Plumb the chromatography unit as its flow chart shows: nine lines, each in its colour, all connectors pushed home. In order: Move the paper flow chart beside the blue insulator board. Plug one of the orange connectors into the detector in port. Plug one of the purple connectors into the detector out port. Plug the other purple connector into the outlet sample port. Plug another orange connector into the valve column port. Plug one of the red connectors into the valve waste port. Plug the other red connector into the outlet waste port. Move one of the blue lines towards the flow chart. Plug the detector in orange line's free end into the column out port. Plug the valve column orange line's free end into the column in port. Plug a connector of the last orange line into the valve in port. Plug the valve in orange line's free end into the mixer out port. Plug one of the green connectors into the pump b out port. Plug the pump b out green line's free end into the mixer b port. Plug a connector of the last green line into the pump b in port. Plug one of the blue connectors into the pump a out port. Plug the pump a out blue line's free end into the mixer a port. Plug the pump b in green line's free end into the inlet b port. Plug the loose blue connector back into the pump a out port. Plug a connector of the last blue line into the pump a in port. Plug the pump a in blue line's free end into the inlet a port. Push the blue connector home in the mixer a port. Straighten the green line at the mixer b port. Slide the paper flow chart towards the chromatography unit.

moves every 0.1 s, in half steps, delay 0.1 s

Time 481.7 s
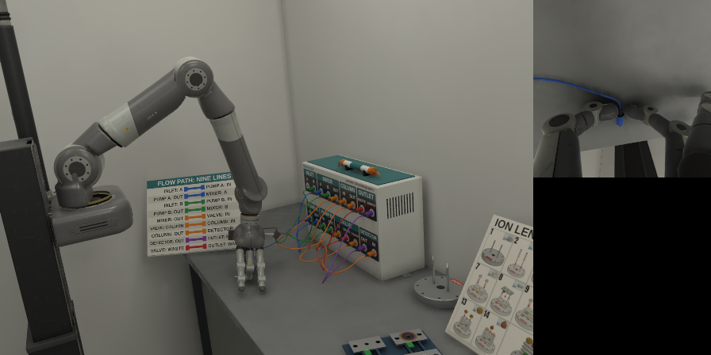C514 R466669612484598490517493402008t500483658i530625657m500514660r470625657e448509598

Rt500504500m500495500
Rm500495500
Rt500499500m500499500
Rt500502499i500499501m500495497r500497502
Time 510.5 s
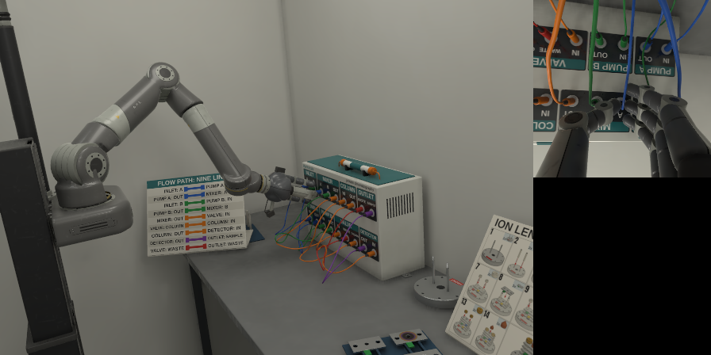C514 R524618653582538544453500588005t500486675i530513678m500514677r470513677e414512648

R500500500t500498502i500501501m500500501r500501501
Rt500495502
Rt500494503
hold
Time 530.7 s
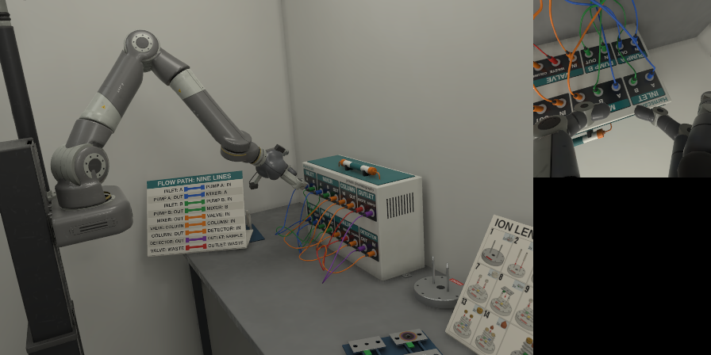C514 R515602648565559548464468588039t500468659i530625657m500530660r470625657e406486628

R490490518479500512500
R492494519482500511500
R492494519484498511500e489490492
R492492519484498511500e487496504
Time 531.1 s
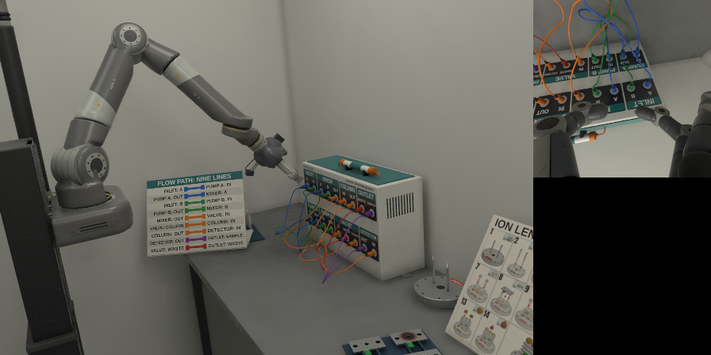C514 R512599652558573536467480592042t500466658i530625657m500532660r470625657e400481624

R492494519484500509500e482504519
R492496519484500509500e476514538
R490496520484498509500e471524554
R490496522482500511500e467534563
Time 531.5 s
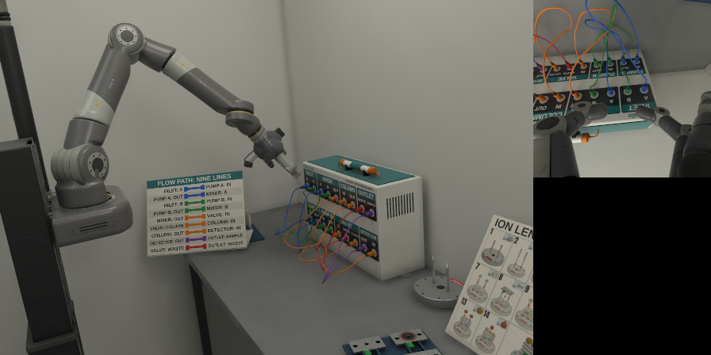C514 R511598656552581528467489594042t500466658i530625657m500532660r470625657e397482628

R486492530477500512500e464546570
R485490536475500513500
R485490536475500513500
R486492528479500512500
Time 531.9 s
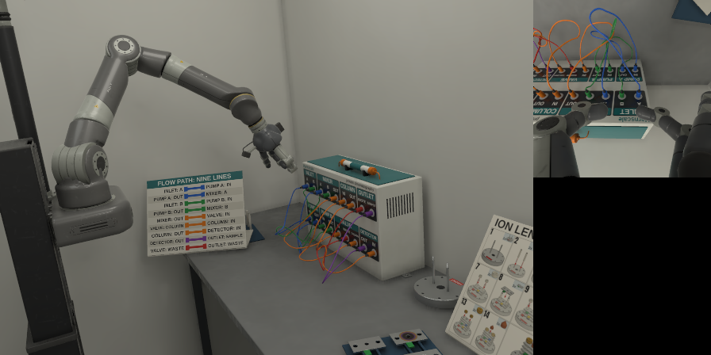C514 R508596662545588515467501594042t500466658i530625657m500532660r470625657e389491642

R490494518486500508500
R496496509493500505500
hold
R500500500
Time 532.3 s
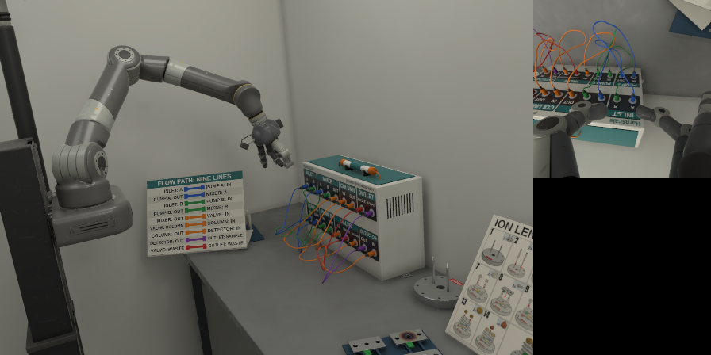C514 R505595666539592504466510593042t500466658i530625657m500532660r470625657e387497649

R500502500500500500500
hold
R498500500
R493498503500496500500
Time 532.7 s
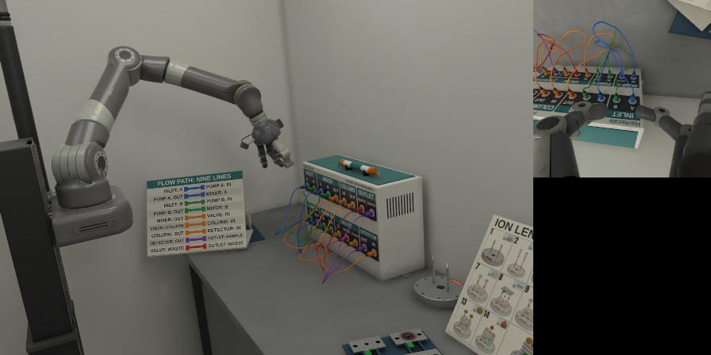C514 R505595666539592504466510593042t500466658i530625657m500532660r470625657e387497649

R487496506500490502500
R475492512501482504500
R466490516503474505500
R453488521503464507500
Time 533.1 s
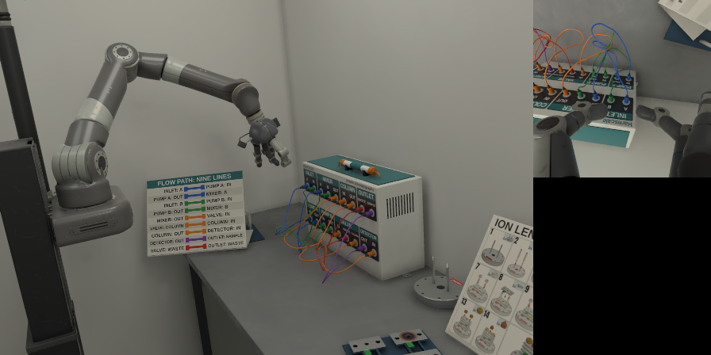C514 R501594668536593508456509589042t500466658i530625657m500532660r470625657e386494647

R442484525502454509500
R435482530500448510500
R433480532500446512500
R430480533500444512500
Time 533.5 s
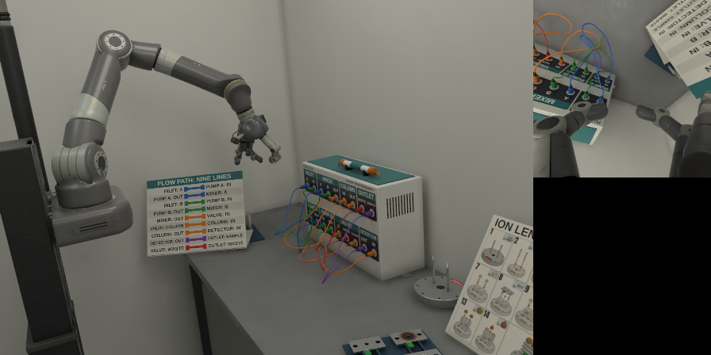C514 R488590675525595520427505568042t500466658i530625657m500532660r470625657e384485638

R430480533498442512500
R430484533496442511500
R432488534496442511500
R436492536498442512500
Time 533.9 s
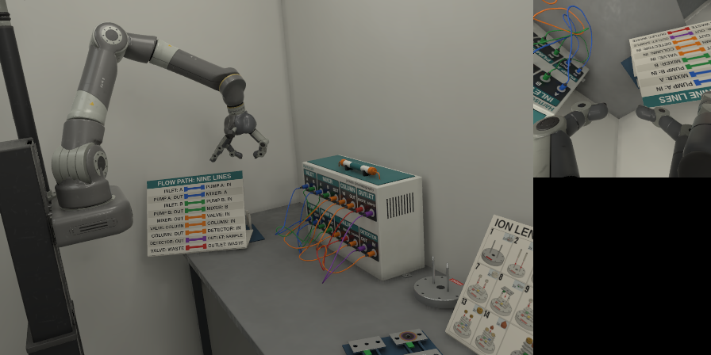C514 R472586682507597525405499530042t500466658i530625657m500532660r470625657e384480630

R436494536498440512500
R438498537496438511500
R439504539496438509500
R441506540496438509500
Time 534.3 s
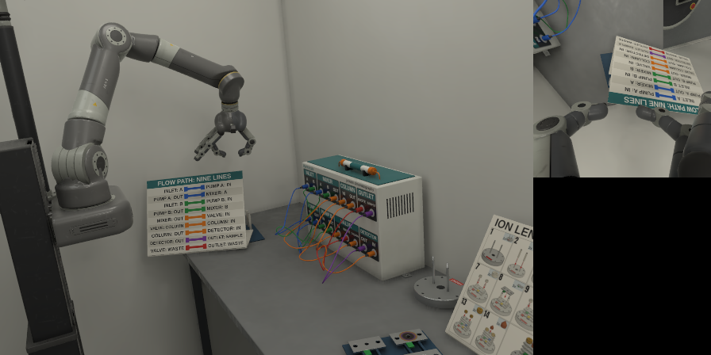C514 R457585690488597521402492483042t500466658i530625657m500532660r470625657e386480630

R440506537494438509500
R440504537493438507500
R439506539493438507500
R441506540493438507500
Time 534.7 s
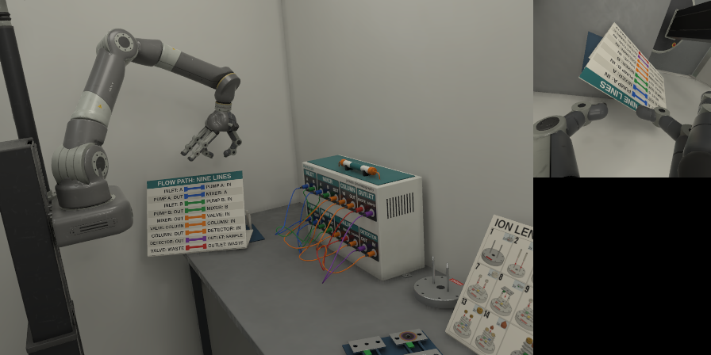C514 R443587699476597507422485440042t500466658i530625657m500532660r470625657e388484635

R442510538493438505500
R443516534493440505500
R443522532491444502500
R450530527491450502500
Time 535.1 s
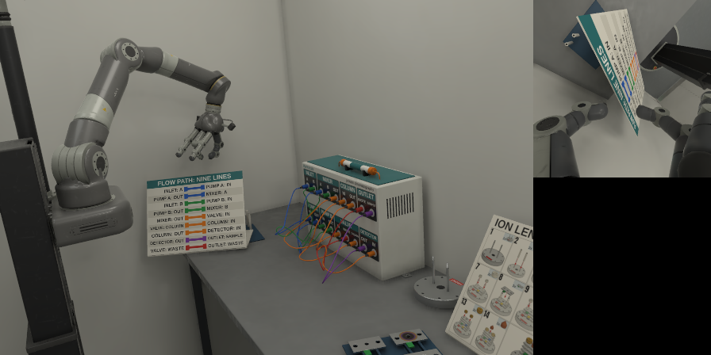C514 R431589706473596489459478412042t500466658i530625657m500532660r470625657e388491643

R457536520493456503500
R467538512496466501500
R475534505498478500500
R483524503498486500500
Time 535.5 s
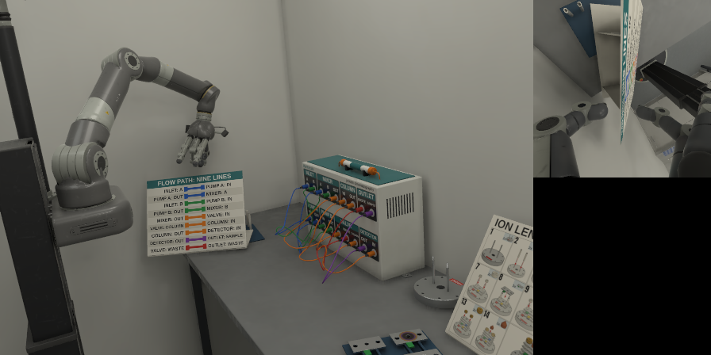C514 R422597710477595477488473404042t500466658i530625657m500532660r470625657e385497650

R490516500498492500500
hold
hold
hold
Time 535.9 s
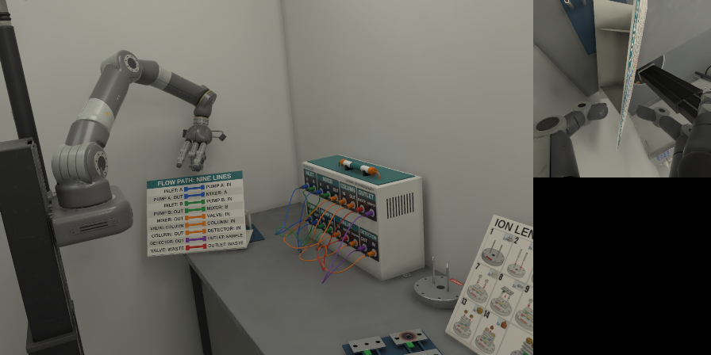C514 R420600710479594474493472404042t500466658i530625657m500532660r470625657e383499652

hold
R503502494500502500500t500507500m500495500
R506504489500504500500
R507512483500506500500m500495500
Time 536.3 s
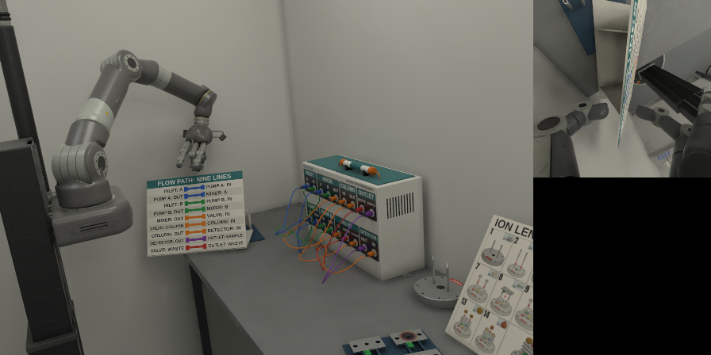C514 R420601710479594475492472404037t500469658i530625657m500530660r470625657e383499652

R504522480500506500500t500500499m500497499
R498534479500504500500t500505497i500496503m500489495r500495504
R493542482500502500500t500499500i500499500m500497499r500500501
R492540486t500506498i500496503m500488496r500496504
